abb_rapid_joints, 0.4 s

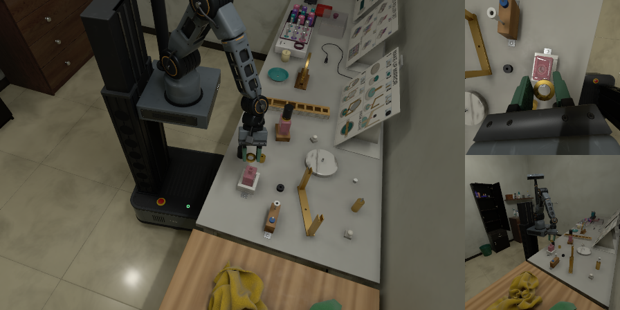R joints 30 22 130 -75 24 -60, 372 -266 917, 9 -51 -86, -99 -16 -1, 37. Torso joints 520. Base. Camera 366 -922 1777, -6 60 -80, 99 16 5
MoveAbsJ [29.9,22.4,129.9,-75.1,24.3,-59.8], vmax, fine, tool0;
g_MoveTo 36.6;
Set_torso [520.0];
Set_base [0.0,0.0,0.0];

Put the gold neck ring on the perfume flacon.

MoveAbsJ [33.0,24.8,126.1,-73.8,23.2,-64.3], vmax, fine, tool0;
g_MoveTo 30.9;
Set_base [0.1,0.0,0.0];
